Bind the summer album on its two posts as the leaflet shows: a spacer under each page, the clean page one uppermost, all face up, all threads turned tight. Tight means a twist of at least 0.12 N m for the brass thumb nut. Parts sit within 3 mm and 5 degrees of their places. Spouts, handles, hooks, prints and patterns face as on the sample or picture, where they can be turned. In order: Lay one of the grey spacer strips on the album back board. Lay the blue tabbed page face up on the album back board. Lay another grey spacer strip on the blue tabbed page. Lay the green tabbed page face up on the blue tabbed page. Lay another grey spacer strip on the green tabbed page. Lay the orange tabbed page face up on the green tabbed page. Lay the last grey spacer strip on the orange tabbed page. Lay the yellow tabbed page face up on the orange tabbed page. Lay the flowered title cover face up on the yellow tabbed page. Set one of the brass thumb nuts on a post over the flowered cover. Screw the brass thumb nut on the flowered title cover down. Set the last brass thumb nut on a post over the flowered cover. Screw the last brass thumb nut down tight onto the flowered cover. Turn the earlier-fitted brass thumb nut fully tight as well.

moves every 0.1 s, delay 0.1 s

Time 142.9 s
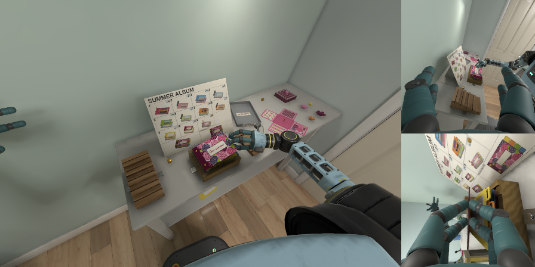C548 R536620346403516516518598513000t519495630i519508631m481508631r481493631e607596265 L395556304584515552554474420112t519566631i519434631m481434631r481566631e388589223 E480549

R500500499502500495500
hold
hold
hold
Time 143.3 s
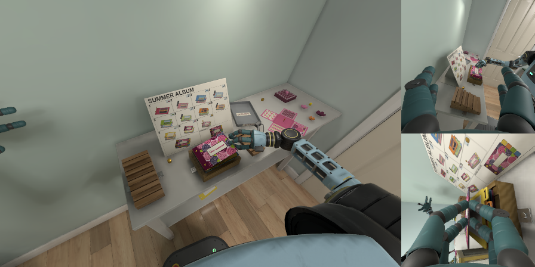C548 R536621346403520516522596514000t519495630i519508631m481508631r481493631e608594265 L395556304584515552554474420112t519566631i519434631m481434631r481566631e388589223 E480549

R501499499501500498500
R501499499502500496500t500501500i500499499m500497499r500503499
R502500500503500494500t500496501i500502500m500501500r500499500
R504501501503500493500t500494501i500504500m500503500r500496500
R505503502504500493500r500495500
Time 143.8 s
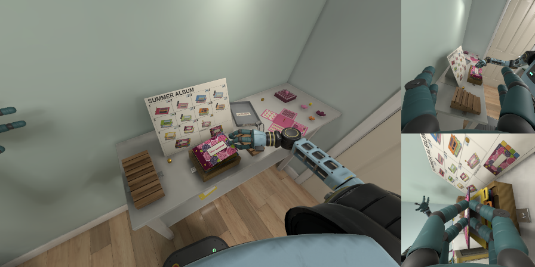C548 R537621347404524517527595516000t519493631i519509631m481510631r481492631e610593265 L395556304584515552554474420112t519566631i519434631m481434631r481566631e388589223 E480549

R506503502504500493500m500502500
R506504502504500494500r500498500
R507505502503500494500
R508504503503500494500
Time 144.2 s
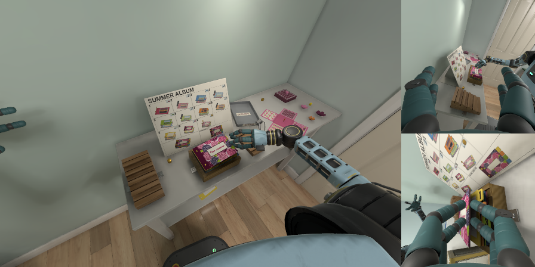C548 R538622347407531518534592520007t519489631i519512631m481512631r481488631e611591265 L395556304584515552554474420112t519566631i519434631m481434631r481566631e388589223 E480549

R509502504503500495500
R507500503
hold
hold
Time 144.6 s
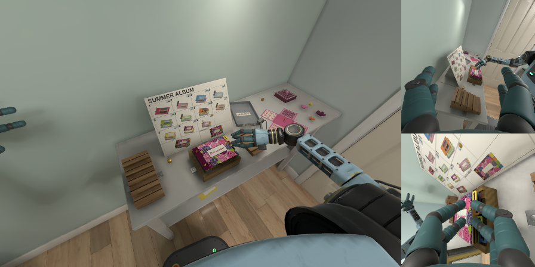C548 R541623349408536519539589523007t519489631i519512631m481512631r481488631e612590266 L395556304584515552554474420112t519566631i519434631m481434631r481566631e388589223 E480549

hold
R507493501507496493500
R514486502515492487500t500494500i500506501m500505500r500494500
R520480504522487480500t500488500i500511501m500511500r500489500
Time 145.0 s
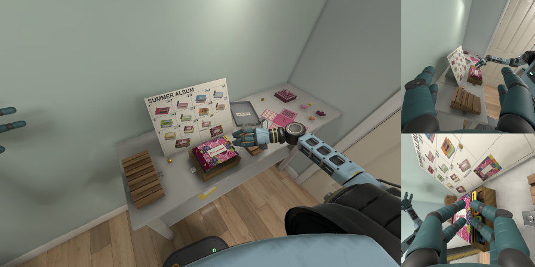C548 R543622349410540518544584531009t519487631i519513631m481513631r481487631e613587266 L395556304584515552554474420112t519566631i519434631m481434631r481566631e388589223 E480549

R522479503526484477500i500510500e514471508
R524481504529480473500t500494500
R526485504530477471500
R528490505531474469500
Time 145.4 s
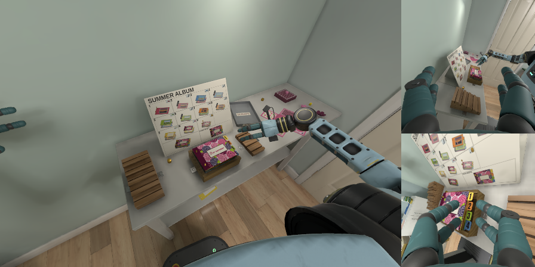C548 R552616351422561516555553565029t519477631i519522631m481523631r481478631e617578269 L395556304584515552554474420112t519566631i519434631m481434631r481566631e388589223 E480549

R529493505531471468500
R529496504530468466500
R529497504529466464500
R529498504526465463500
